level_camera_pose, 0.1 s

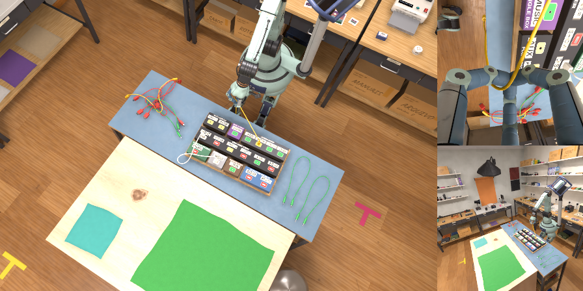R 110 1458 834, -17 98 -12, -80 -21 -57, 0, tips 0 -6 132, 5 2 133, -5 2 133. Base. Camera 1626, 2 92 38, 100 -2 0
R527864458483598488420479443000t500500500i500500500m500500500 B500500500

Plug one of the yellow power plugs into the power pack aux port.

R526864459483598488421479442029t500522480i471484465m528484466
